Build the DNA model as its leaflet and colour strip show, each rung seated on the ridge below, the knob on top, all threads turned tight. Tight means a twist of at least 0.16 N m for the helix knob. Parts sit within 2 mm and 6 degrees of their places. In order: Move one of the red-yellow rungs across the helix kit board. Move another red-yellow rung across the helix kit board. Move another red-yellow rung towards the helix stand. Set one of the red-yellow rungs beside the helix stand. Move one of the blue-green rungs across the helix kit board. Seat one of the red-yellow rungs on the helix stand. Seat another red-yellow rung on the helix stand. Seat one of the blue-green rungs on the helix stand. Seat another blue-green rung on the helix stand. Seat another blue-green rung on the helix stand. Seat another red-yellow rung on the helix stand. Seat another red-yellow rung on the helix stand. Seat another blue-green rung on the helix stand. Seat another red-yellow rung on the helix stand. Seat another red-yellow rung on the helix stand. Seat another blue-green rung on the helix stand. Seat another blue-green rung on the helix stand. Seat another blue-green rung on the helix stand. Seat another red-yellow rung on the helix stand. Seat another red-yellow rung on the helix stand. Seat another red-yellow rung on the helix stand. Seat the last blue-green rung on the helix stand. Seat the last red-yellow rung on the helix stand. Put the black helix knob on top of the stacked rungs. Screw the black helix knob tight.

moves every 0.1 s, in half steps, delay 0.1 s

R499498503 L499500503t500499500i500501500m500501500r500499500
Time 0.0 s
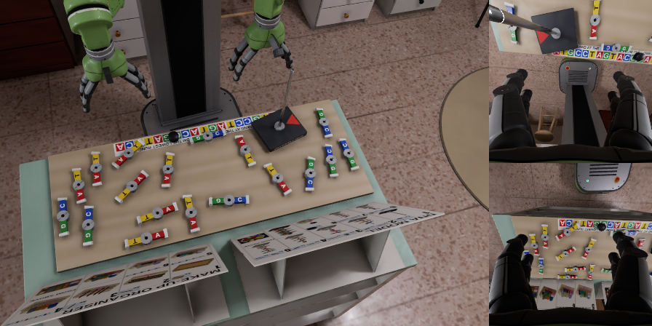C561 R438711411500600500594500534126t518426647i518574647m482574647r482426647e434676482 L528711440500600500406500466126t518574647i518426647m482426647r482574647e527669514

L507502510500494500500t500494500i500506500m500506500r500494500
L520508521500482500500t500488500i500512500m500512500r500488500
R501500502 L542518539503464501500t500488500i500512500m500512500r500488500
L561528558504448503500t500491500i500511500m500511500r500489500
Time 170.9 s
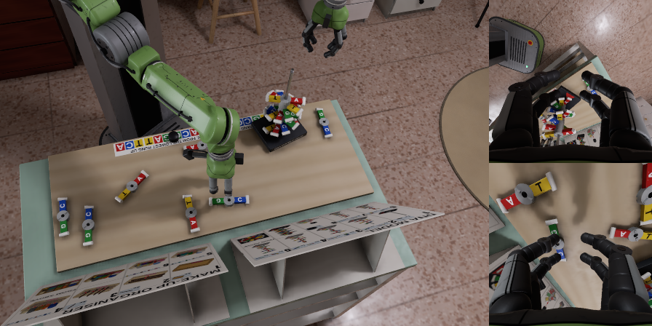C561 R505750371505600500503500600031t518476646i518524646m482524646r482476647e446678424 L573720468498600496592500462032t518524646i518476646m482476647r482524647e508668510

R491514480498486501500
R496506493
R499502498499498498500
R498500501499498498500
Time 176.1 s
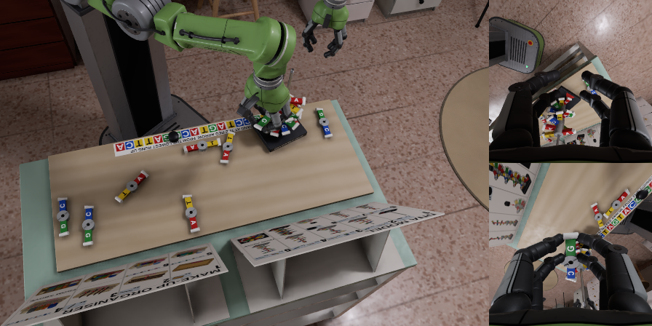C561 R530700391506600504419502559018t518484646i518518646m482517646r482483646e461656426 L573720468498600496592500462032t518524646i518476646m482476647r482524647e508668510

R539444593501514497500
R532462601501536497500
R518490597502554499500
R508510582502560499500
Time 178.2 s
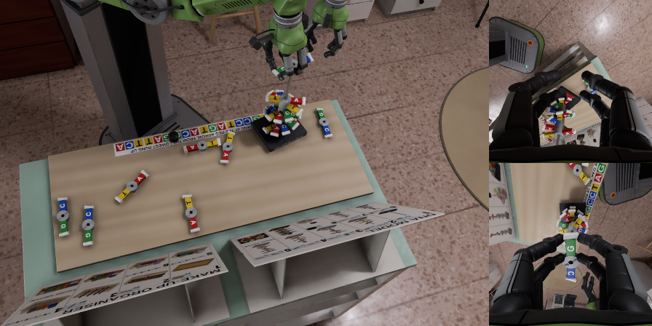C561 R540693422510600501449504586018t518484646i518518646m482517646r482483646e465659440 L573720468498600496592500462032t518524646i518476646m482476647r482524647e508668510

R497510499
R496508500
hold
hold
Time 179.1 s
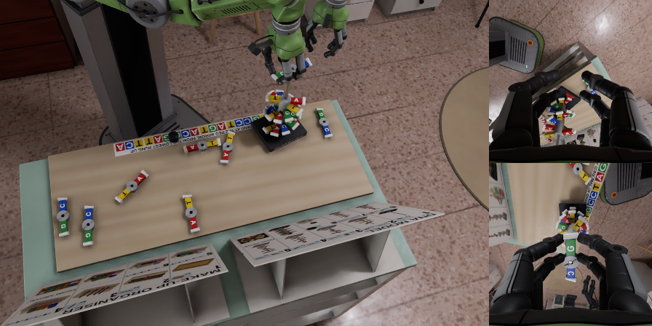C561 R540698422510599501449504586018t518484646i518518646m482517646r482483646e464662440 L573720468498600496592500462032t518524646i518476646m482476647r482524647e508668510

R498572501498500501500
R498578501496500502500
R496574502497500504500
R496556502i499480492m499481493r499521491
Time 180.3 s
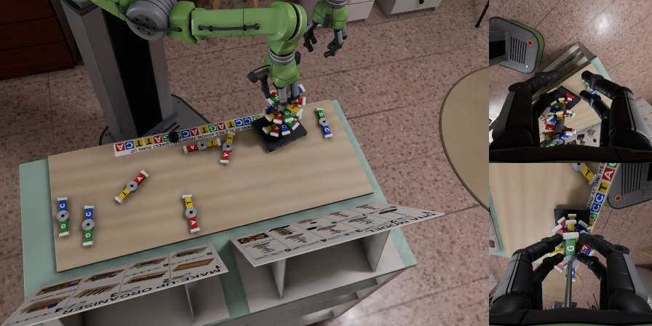C561 R541721422507600500449504586023t518481646i518520646m482520647r482480647e462672441 L573720468498600496592500462032t518524646i518476646m482476647r482524647e508668510

Ri500502500
Rt500498500m500502500r500498500
hold
Ri500501500
hold
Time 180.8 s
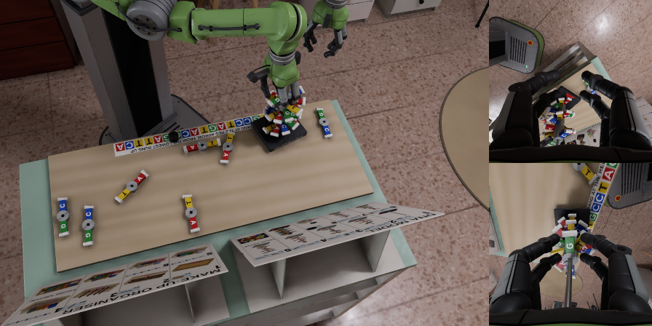C561 R541721422508600500449504586031t518476646i518524646m482524647r482476647e462672441 L573720468498600496592500462032t518524646i518476646m482476647r482524647e508668510

hold
R488484495 L500510491500494500500
R475468488 L502524478500488500500
R454456475500498500500 L506544460500478500500
R434450463500494500500 L510562447500470500500
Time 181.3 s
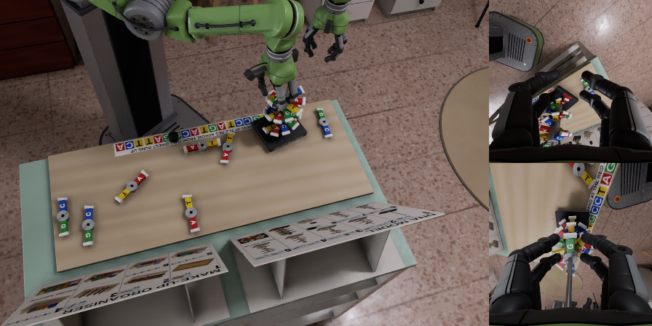C561 R537717420508600500449504586032t518476646i518524646m482524647r482476647e460672441 L574723465498600496595501467032t518524646i518476646m482476647r482524647e509669509

R420448453 L511572437499464498500
R412452447501498502500 L512574434499462498500
R406460444502504504500 L512576434499460498500
R403470443500510504500 L511574437498462496500
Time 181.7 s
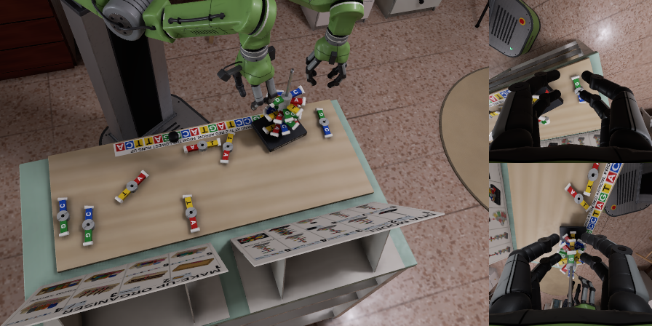C561 R521706410509600500447505585032t518476646i518524646m482524647r482476647e450670439 L577739452498600496600501493032t518524646i518476646m482476647r482524647e515674502

R403482443500518504500e446484497 L511566444498466496500
R402494441502528504500e445484500 L508556452498470496500
R401508440502538504500 L505538468499480498500
R404520441499544503500 L501520481497488499500
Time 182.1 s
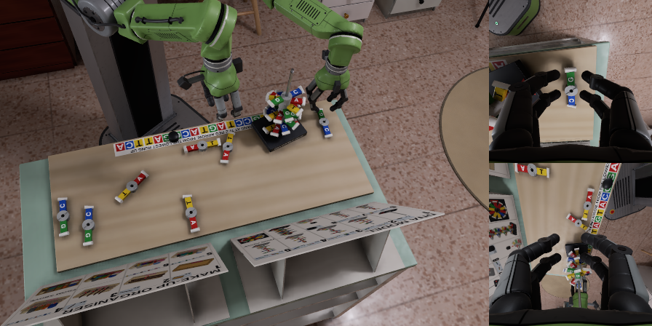C561 R502704398508600500461503592032t518476646i518524646m482524647r482476647e438668438 L579753441500600497599501516032t518524646i518476646m482476647r482524647e521674493

R407532441499552503500 L502508492
R409544442502560504500
R415552444501566502500 L498500501
R420558445501568502500 L498500501
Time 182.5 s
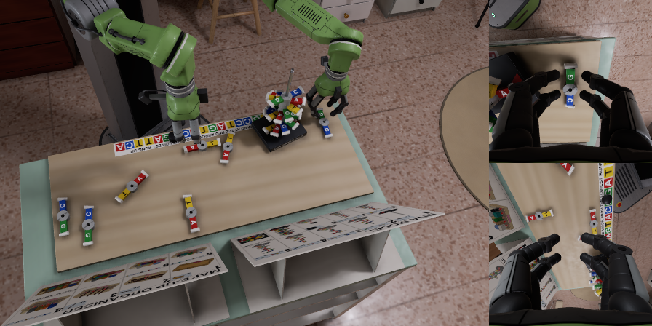C561 R483711385506600498499502600032t518476646i518524646m482524647r482476647e429673439 L580754439500600496598501519032t518524646i518476646m482476647r482524647e523674491

R421562447501570502500
R420562448499568503500
R417562452499566503500
R416560454500564500500
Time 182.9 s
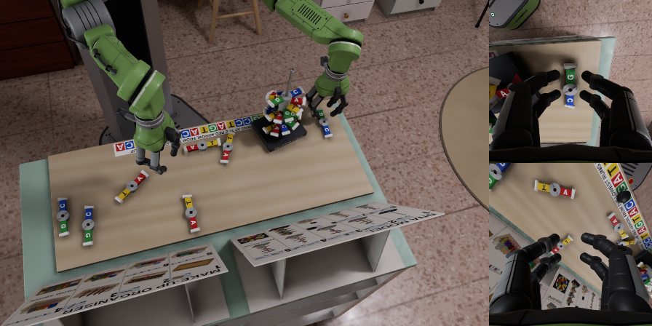C561 R467724373504600496547501588032t518476646i518524646m482524647r482476647e425680439 L580755439500600495598501519032t518524646i518476646m482476647r482524647e523674491

R415558457500560500500
R415558460498556501500
R413558461498554501500
R411556462500552500500
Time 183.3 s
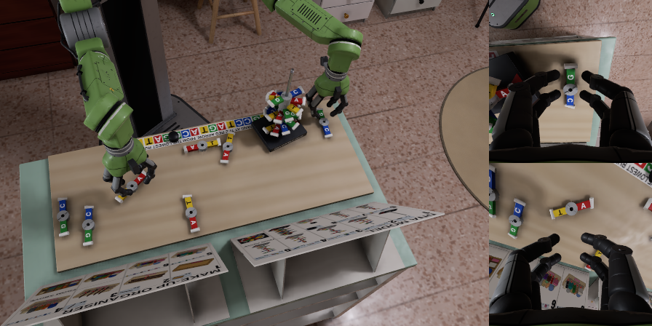C561 R449737364503600496580500561032t518476646i518524646m482524647r482476647e421686438 L580755439500600495598500519032t518524646i518476646m482476647r482524647e523674491

R408556464500548500500
R407554466498544501500
R411550473498540501500
R420542478498532501500
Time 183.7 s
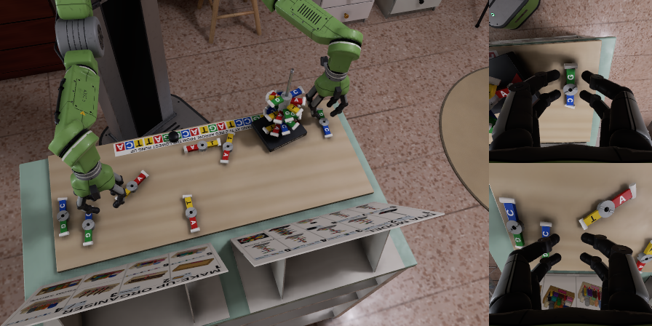C561 R430748356502600496595499530032t518476646i518524646m482524647r482476647e419689435 L580755439500600495598500519032t518524646i518476646m482476647r482524647e523674491

R442530486498522501500
R466516491498514501500
R483508498
hold
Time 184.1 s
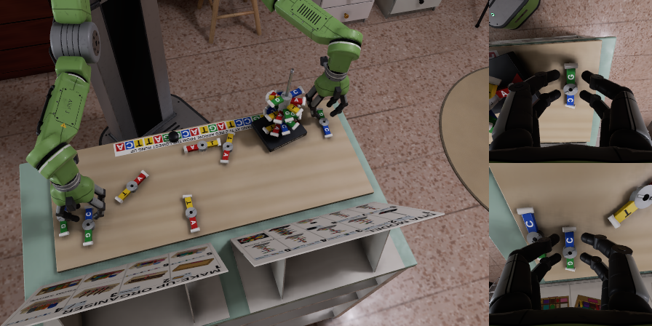C561 R419754352501600496599499515032t518476646i518524646m482524647r482476647e416689433 L580754439500600495598500519032t518524646i518476646m482476647r482524647e523674491

hold
hold
R498498501500500500500
L499498503
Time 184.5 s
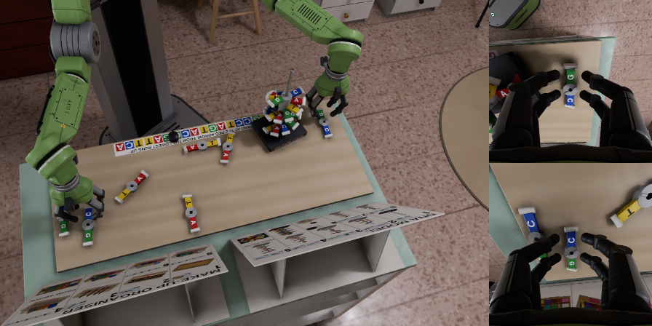C561 R419755352501600495599500515032t518476646i518524646m482524647r482476647e416690433 L580755439500600495598500519032t518524646i518476646m482476647r482524647e523674491

L500498504
hold
hold
hold
L501508502
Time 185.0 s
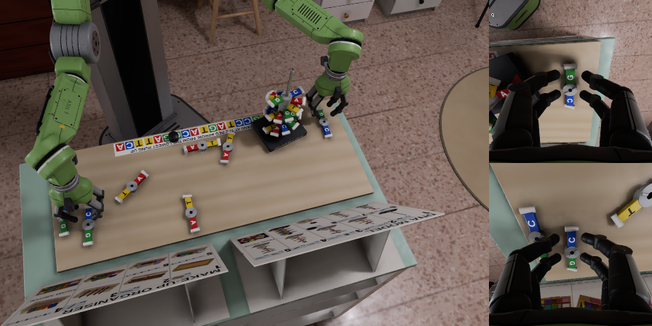C561 R419755352501600495599500515032t518476646i518524646m482524647r482476647e416689432 L580754439500600495598500519032t518524646i518476646m482476647r482524647e523674491

L501516502
L499522503500498500500
L499524503
L497522504
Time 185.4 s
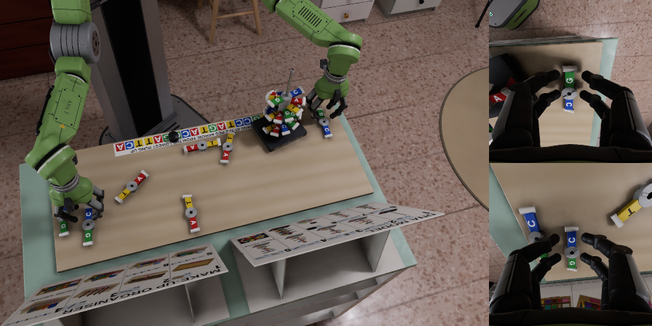C561 R419755352501600495599500515032t518476646i518524646m482524647r482476647e416689432 L580758439500600496598500520032t518524646i518476646m482476647r482524647e524674490

L499514503
hold
hold
Lt500498500i500502500m500503500r500497500
Lt500496500i500504500m500505500r500495500
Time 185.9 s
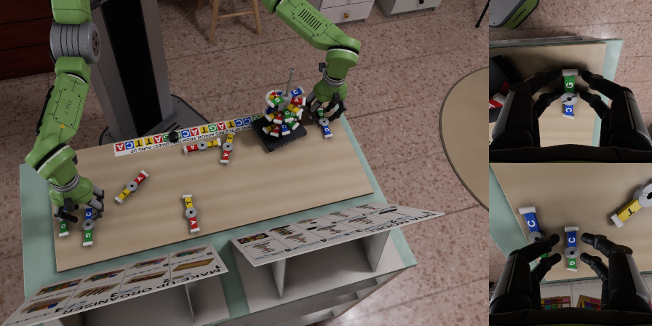C561 R419755352501600495599500515032t518476646i518524646m482524647r482476647e416689432 L580761439501600496598500520032t518524646i518476646m482476647r482524647e524674490

hold
Lt500496500i500504500m500505500r500495500
Lt500496500i500504500m500505500r500495500
Lt500496500i500504500m500505500r500495500
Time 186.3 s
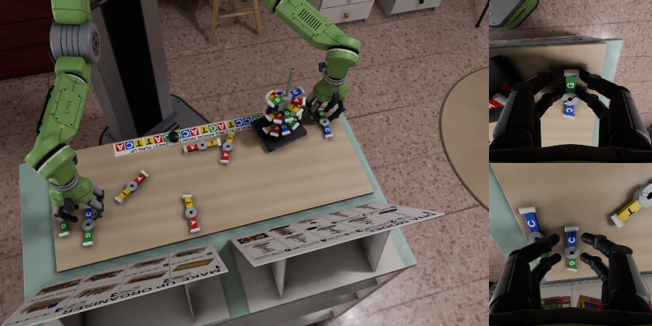C561 R419755352501600495599500515032t518476646i518524646m482524647r482476647e416689432 L580761439501600496598500520025t518521646i518479646m482480647r482520647e524674490

Lt500501501i500504501m500500499r500500499
Lt500496499i500507498m500508497r500492497
Lt500490496i500514494m500516493r500484493
Lt500484493i500520490m500523490r500477490
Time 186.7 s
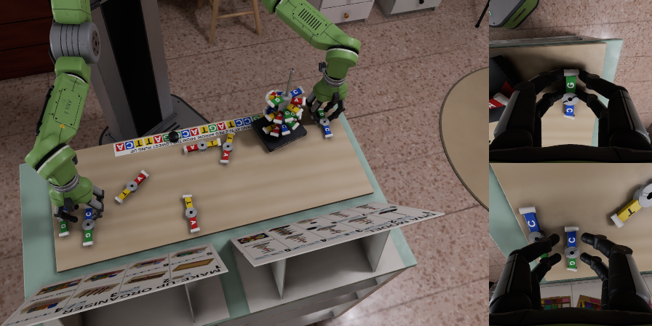C561 R419755352501600495599500515032t518476646i518524646m482524647r482476647e416689432 L580761439501600496598500520021t518519647i518482647m482482647r482518647e524674490

Li500519492m500521491r500478491
hold
Lt501487495r500480492
Li500519492
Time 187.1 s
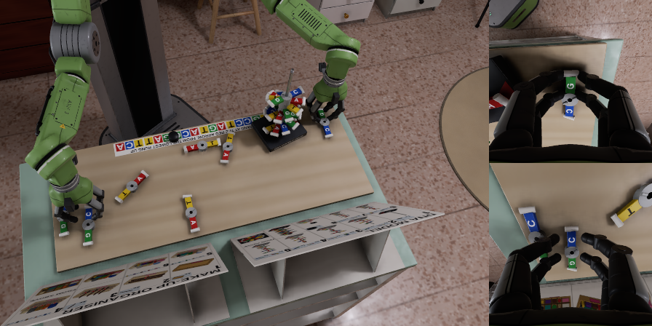C561 R419755352501600495599500515032t518476646i518524646m482524647r482476647e416689432 L580761439501600496598500520018t518517646i518483646m482483646r482516646e524674490

hold
L499496503
L499482503
L500462500500504500500
L508434493500524500500
L512414489500544500500
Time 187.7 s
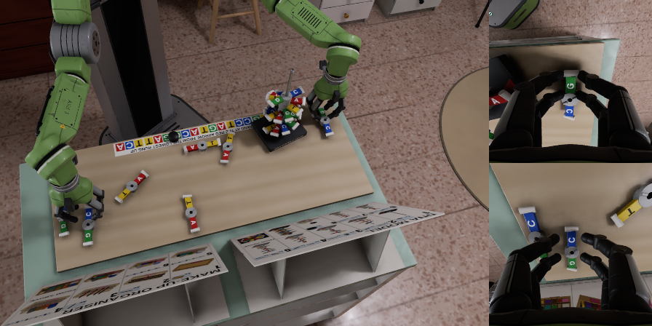C561 R419755352501600495599500515032t518476646i518524646m482524647r482476647e416689432 L580759439501600496598500520018t518517646i518483646m482483646r482516646e523674491

L510400485498552501500
L500394487499552503500
Re501502497 L490390490501544502500e504454491
L481390490501532502500
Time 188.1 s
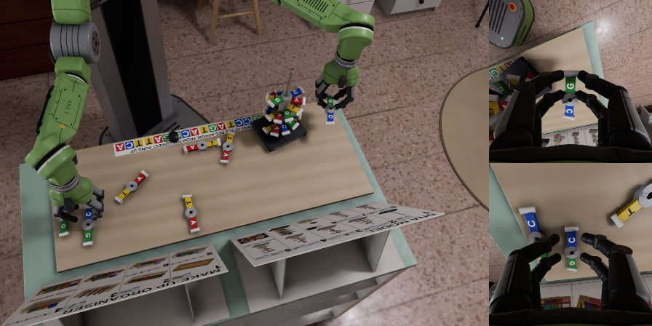C561 R419755352501600495599500515032t518476646i518524646m482524647r482476647e416689432 L582738436499600495599500485018t518517646i518483646m482483646r482516646e524669490

L471394493502524504500
L466394496502518504500
L462394498500512504500
L460396497
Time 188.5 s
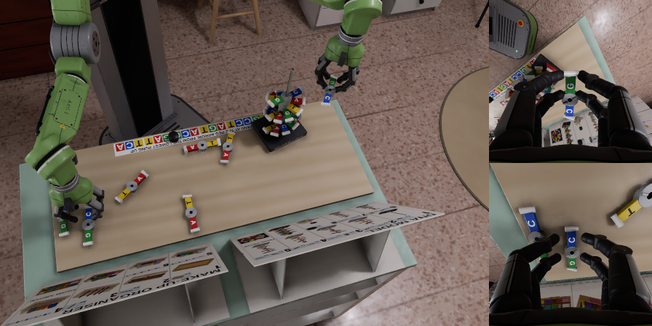C561 R419755352501600495599500515032t518476646i518524646m482524647r482476647e416690432 L577716434497600495594501467018t518517646i518483646m482483646r482516646e522660490

L457398496501504502500
L455398497502504504500
L452400499502504504500
L444408498502504504500
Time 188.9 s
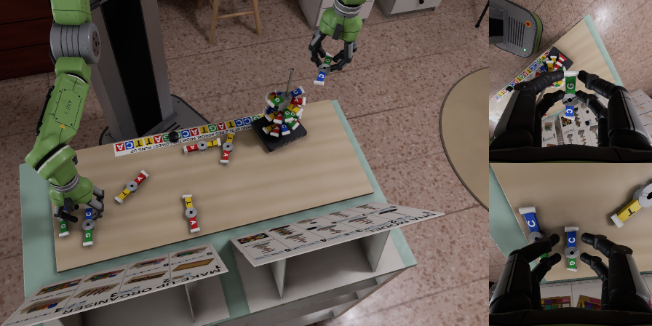C561 R419755352501600495599500515032t518476646i518524646m482524647r482476647e416690432 L569697433497600495593501464018t518517646i518483646m482483646r482516646e518651490

L431438499502504504500
L424476498500504504500
L438526499501502506500
L462560500
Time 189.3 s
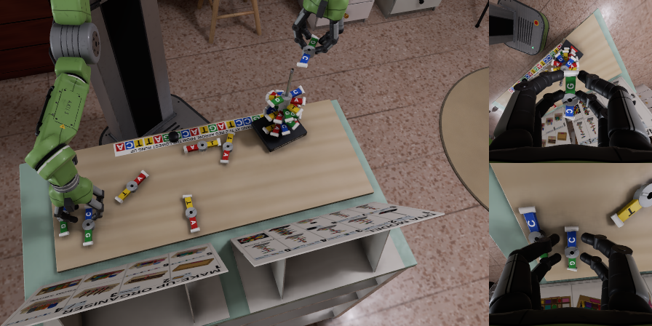C561 R419755352501600496599500515032t518476646i518524646m482524647r482476647e416690432 L555681432495600495592503461018t518517646i518483646m482483646r482516646e511644492

L483558502
L495538503
L499516503
L499506503
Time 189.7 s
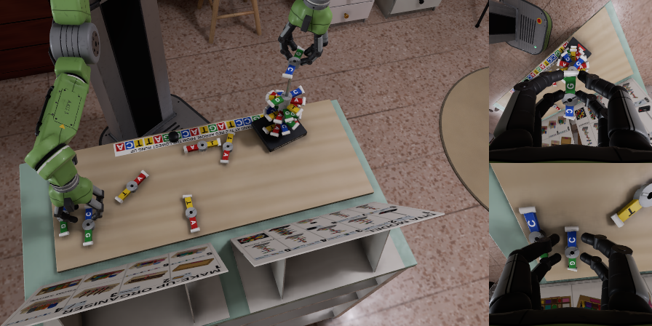C561 R419755352501600495599500515032t518476646i518524646m482524647r482476647e416690432 L550691432493600496592505461018t518517646i518483646m482483646r482516646e509652493

Lt500486494r501481493
L497500504
hold
hold
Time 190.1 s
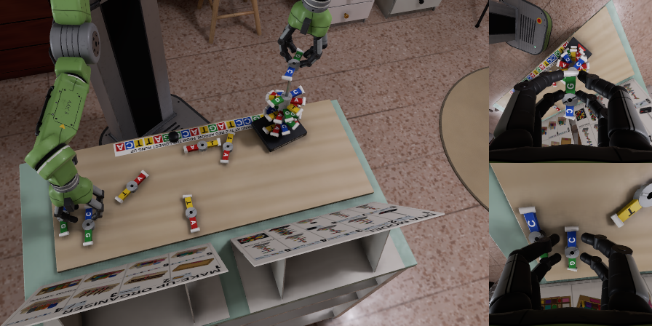C561 R419755352501600495599500515032t518476646i518524646m482524647r482476647e416690432 L549692432493600496592505461018t518517646i518483646m482483646r482516646e509652493

L501502502
L501506502
L499508503
L500510504
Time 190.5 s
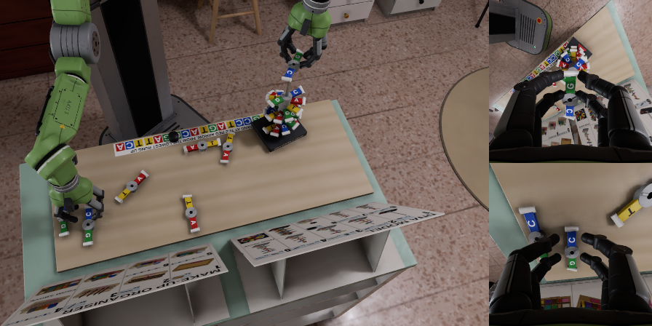C561 R419755352501600495599500515032t518476646i518524646m482524647r482476647e416690432 L549693432492600496592505461018t518517646i518483646m482483646r482516646e509653493

hold
L499502503
hold
hold
L500504504
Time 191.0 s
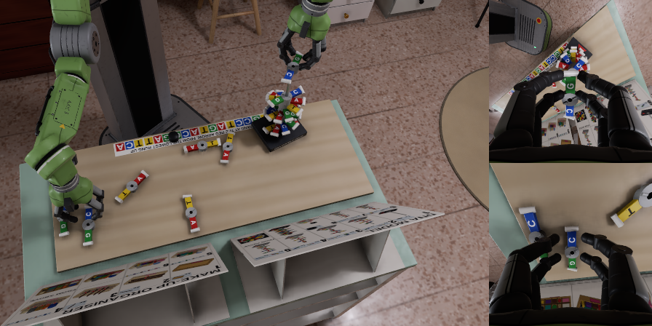C561 R419755352501600495599500515032t518476646i518524646m482524647r482476647e416690432 L549695432493600496592505461018t518517646i518483646m482483646r482516646e508654493

R502498504 L500512504
L500522504
R499500503 L500530504e498514501
R499506503 L500548504504500498500e495518503
